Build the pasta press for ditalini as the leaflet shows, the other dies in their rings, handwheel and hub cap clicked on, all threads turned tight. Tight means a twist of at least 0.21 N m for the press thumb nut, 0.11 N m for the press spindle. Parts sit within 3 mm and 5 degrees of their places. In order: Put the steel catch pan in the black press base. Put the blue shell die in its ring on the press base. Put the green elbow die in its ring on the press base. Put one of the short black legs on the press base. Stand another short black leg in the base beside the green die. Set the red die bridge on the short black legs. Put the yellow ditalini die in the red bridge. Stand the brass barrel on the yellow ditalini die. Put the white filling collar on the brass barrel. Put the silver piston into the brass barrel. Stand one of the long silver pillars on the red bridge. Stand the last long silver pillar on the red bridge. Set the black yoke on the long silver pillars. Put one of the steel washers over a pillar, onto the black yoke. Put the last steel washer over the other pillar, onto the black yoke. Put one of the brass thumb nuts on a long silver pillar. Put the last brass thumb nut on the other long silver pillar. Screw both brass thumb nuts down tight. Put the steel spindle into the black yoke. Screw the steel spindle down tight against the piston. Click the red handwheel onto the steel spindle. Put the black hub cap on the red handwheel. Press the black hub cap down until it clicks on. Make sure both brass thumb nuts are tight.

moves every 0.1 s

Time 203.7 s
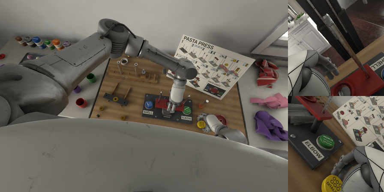C566 R591690287500600500489500599044t513519634i525579636m507580635r489544571e600616178 L539667314500600499515501599068t512491634i526407636m507407636r489456571e470576339 E509566

Rt500499500i500498500m500499500
Rt500506499i500497499m500498499r500500499
Rt501515497i499494498m500494498r500500497 L499499500501499500500t500497500i500502500m500503500
Rt502523495i499490497m500491497 L498498502501497500500t500498500i500500499m500501500
Rt502522496i499490498r500500497 L495496507500493500500t500492500i500503500m499504499r500500499
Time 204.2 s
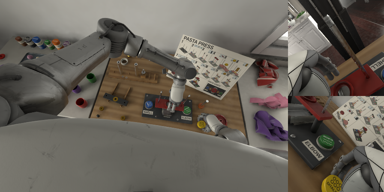C566 R591690287500600500489500599041t514521633i526578635m507579635r489544568e599616178 L539667315500600500512500599065t512489634i526408635m507409636r489456571e470575340 E509566

Rt501521496i499489498m499490497r500500497 L493493513500488499500t500498500i500501500m500502500r500501500
R499497500t501521496r500500497 L490491517500484500500t500496500i500503500m500503500r500500499e478491509
R499489499t501521496r500501497 L489491519500482500500t500502500i500501500m500500501r500500501e477490509
R498479501t501521496r500501497 L490490520500480500500m500499500
R493470508t501521496r500501497 L490490520500480499500m500499500
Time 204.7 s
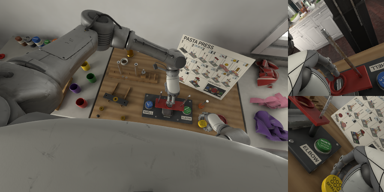C566 R590684287500600500490500599041t514522634i526578635m506579635r489545564e601615178 L534662325500600500480500598061t512487634i526410635m507410636r489457572e458571344 E509566

R486465518t501521495r500501497 L489490520500481499500
R478467530500501500500t501521495 L489490521500481500500
R473471539500502500500t501521495r500501498 L489491521500480500500e476491504
R471472542500502500500t501521495r500501499 L489492521500481499500e477490504
R470472542t501521495 L489492521500481499500
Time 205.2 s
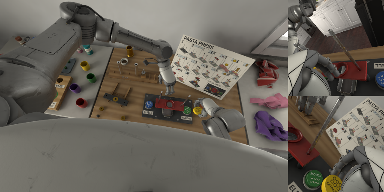C566 R578668306500600500492500600041t514522634i526578635m506579635r489546561e600624193 L529657336500600500447500585061t512488634i526410635m507410635r489457572e444566347 E509566

R470472541500501500500t501521495 L488492520500481500500
R471472541500502500500t501521495 L488492520500480500500
R470473541t501521495 L487493521500480500500
R468475539501503500500t501521495 L487494521500481499500e480490500
R462482531501508500500t501521495 L486495522500481499500
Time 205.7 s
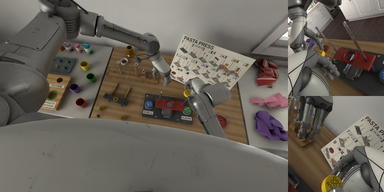C566 R562655327500600500497500600040t514522634i526578635m506579635r489546560e592636223 L523654348501600500420501560061t512488634i526410635m507410635r489457572e432562347 E509566

R456490517500512500500t501521495 L486495522500481500500
R453500496500513500500t501521495m500490497 L485495521500481500500
R457508478501512500500t501521495e470507490 L486495521501481500500
R467519465501507500500t501521495e491501474 L487495521501481500500
R479525463500503500500t501521495e498498466 L488495522501480500500
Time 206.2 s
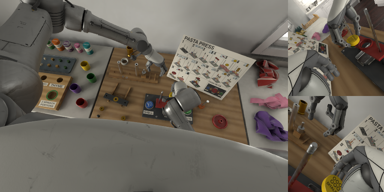C566 R542659320501600501516499599040t514522634i526578635m507579635r489546560e575640224 L516652360500600500404500528061t512488634i526410635m507410635r489457572e424555347 E509566

R490523471t501521495e496497468 L487497523500480500500
R495517481499499500500t500521495e493498475 L487498523500481500500
R498509490t500521495e494499487 L485500525500481500500
Rt500521495 L485500525501481500500
Rt500521495 L484501525501480500500
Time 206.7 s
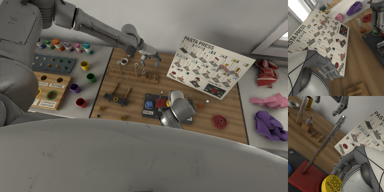C566 R539665313501600500515500599041t514522634i526578635m507579635r489546560e572639213 L509652374500600500400500492061t512488634i526410635m507410635r489457572e418550346 E509566

Rt500521495 L484501525501480500500
Rt500521495 L484503525500480500500
Rt500521495 L483503526500480500500
Rt500521495 L483504527501481500500
Rt500521495 L483504527501481500500
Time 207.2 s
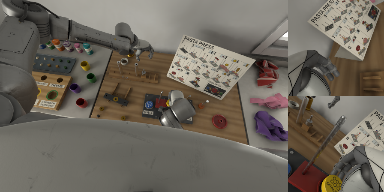C566 R539665314501600500515500599041t514522634i526578635m507579635r489546560e572639213 L500654389500600500410500457061t512488634i526410635m507410635r489457572e409561341 E509566

Rt500521495 L483505528501480500500
Rt500521495 L482505528501480500500
Rt500521495 L482506528501480500500
Rt500521495 L481507529501480500500
Rt500521495 L481508529501481500500
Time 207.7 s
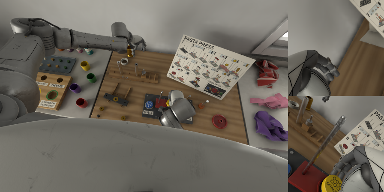C566 R539665314501600500515500599041t514522634i526578635m507579635r489546560e573639213 L490657405500600500432500427061t512488634i526410635m507410635r489457572e407572337 E509566

Rt500521495 L481508529500481500500
Rt500521495 L481508529500480500500
Rt500521495 L481508529501480500500e513513500
Rt500521495 L480508530501480501500
Rt500521495 L480509530501481501500
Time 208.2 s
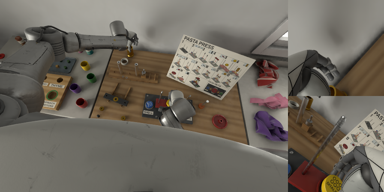C566 R539665314501600500515500599041t514522634i526578635m507579635r489546560e573639213 L479662422501600499462500407061t512488634i526410635m507410635r489457572e412579337 E509566

Rt500521495 L480509529501482501500
Rt500521495 L483508525501483500500
Rt500521495 L488505518500487500500
Rt500521495 L493503510500492501500
Rt500521495 L497500504
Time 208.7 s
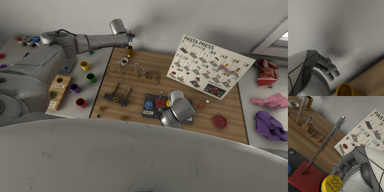C566 R539665313501600500515500599041t514522634i526578635m507579635r489546560e572639213 L472666432501600499485499401061t512488634i526410635m507410635r489457572e421584337 E509566

Rt500521495
Rt500521495i498488498m501490498
Rt500521495 L501499498
Rt500521495
Rt500521495
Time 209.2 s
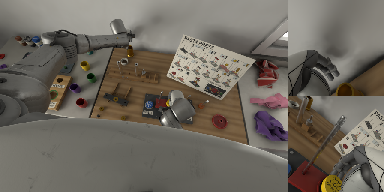C566 R539665313501600500515500599041t514522634i526578636m508579636r489546560e572639213 L472666432500600500484500401061t512488634i526410635m507410635r489457572e421584337 E509566

R501499499t500521495m499490497 L502498499
Rt500521495
Rt500521495
Rt500521495
Rt500521495
Rt500521495
R501501499t500521495
R501502500t500521495
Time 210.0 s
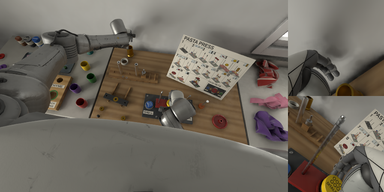C566 R540665313501600500515500599041t514522634i526578636m507579635r489546560e573639213 L472666432500600500484500401061t512488634i526410635m507410635r489457572e422584337 E509566

R501505500t500521495
R501507500t499521495
R501507499t499521495
R500505499t499521495
R500503499t499521495
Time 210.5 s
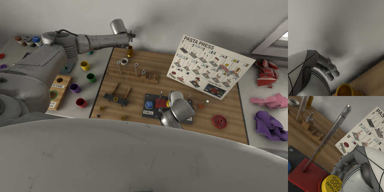C566 R540668314501600500515500599041t514522634i526578636m507579635r489546560e573639212 L472666432500600500484500401061t512488634i526410635m507410635r489457572e422584337 E509566

Rt499521495
Rt499521495
Rt499521495
Rt499519496i499490498m500491498
Rt500509499i499495499m500496499
R500499499t500499500i500501500m499500500
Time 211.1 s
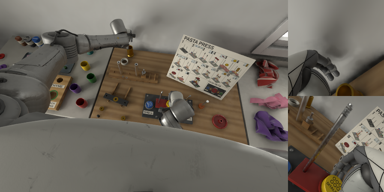C566 R540669314501600500515500599041t514521634i526578636m507579635r489546560e573639212 L472666432500600500484500401061t512488634i526410635m507410635r489457572e422584337 E509566

Rm500501500
Ri500501500m500501500
Rt500500499i500501500m500501500
Rt500499500i500502500m500502500
Rt499495500i500506500m500506500r500499502
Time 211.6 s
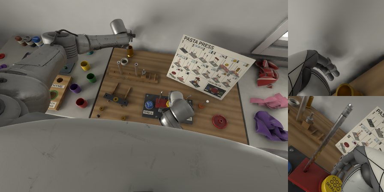C566 R540669314501600500515500599045t513519634i526580636m507581635r489546560e573639212 L472666432500600500484500401061t512488634i526410635m507410635r489457572e422584337 E509566

Rt499493500i500508500m500509500r500498505
Rt499496500m500506500r500499506
Rm500502500r500499506
R500498499r500499506 L500500498
R500491499m500499500 L500505499
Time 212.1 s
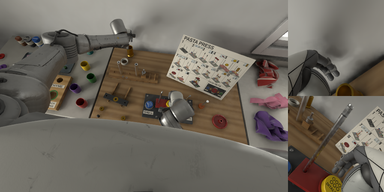C566 R540668314501600500515500599058t512513634i526588636m507588635r489544569e573639212 L472666432500600500484500401061t512488634i526410635m507410635r489457572e422584337 E509566

R501483498 L500512500501500500500
R501486499 L500518500
R500494499 L500520499
L500516499
L500511499t500498500i500501500m500502500
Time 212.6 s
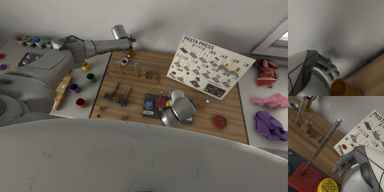C566 R540664314501600500515500599058t513513634i526588636m507588635r489544571e572640213 L472675433500600500484500401061t512488634i526410635m507410635r489457572e428589336 E509566

L500506499t501495500i500505500m500505500
L501503498m500505500
Lt501496500i500505500m500505500
Lt501496500i500505500m500505500
Li500505500m500505500
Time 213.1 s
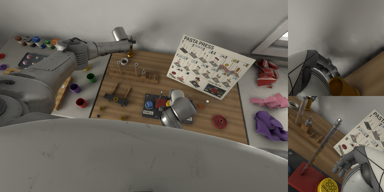C566 R540664314501600500515500599058t513513634i526588636m507588635r489544571e572640213 L472677433500600500484500401049t513482634i526417635m507417636r489457572e430591335 E509566

Lt501496500i500505500m500505500
Li500501500m500500499
Lt500496500i500502500m500503499r500500499
Lt501484497i499508498m500508497r500500497
Lt502474494i499514497m499514496
L499498498t502471492i498515496m499515495r500500497
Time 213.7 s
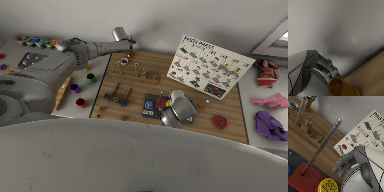C566 R540664314501600500515500599058t513513634i526588636m507588635r489544571e572640213 L472677433500600500484500401042t514478634i526420635m506419635r489457569e430591335 E509566

Lt502471492i498516497m499516496r500500497
Lt502471492r500500497
Lt502471492r500500497
L500498498t502471492r500499497
Lt502471492r500499497
